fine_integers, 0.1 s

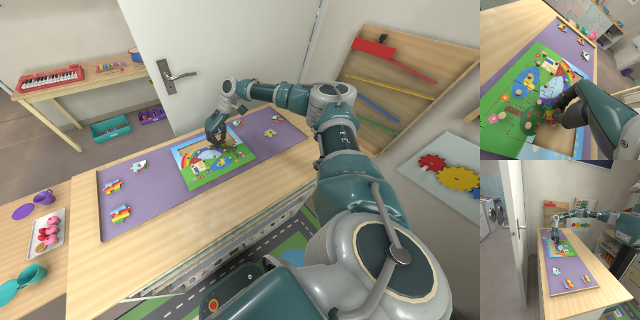R 579 -225 44, -7 -8 -99, 8 99 -9, 4, tips 15 36 125, 24 53 126, 7 57 125, -10 41 61, -22 40 56. Base. Camera 118 -44 533, 53 -33 -78, -53 -85 0
57907,-22517,4365,-1315,-30735,1336,359,1538,3605,12472,2387,5272,12613,659,5655,12490,-953,4056,6112,-2152,3997,5556,0,0,0

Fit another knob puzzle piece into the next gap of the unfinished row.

57933,-22547,4055,-1314,-30738,1336,0,1523,4152,12295,2315,5027,12534,645,5392,12383,-958,4033,6183,-2130,4006,5558,3,-6,0
